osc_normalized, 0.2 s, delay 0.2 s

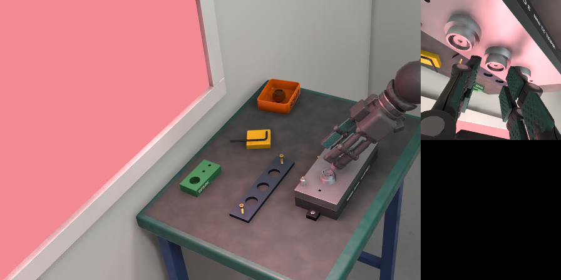R 703 3 891, 51 48 -72, -69 73 0, 38. Camera 120 808 1746, 61 -48 -62, -69 -71 -13

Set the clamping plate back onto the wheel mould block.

[0.009, 0.011, 0.110, -0.074, 0.006, 0.070, 0.20]
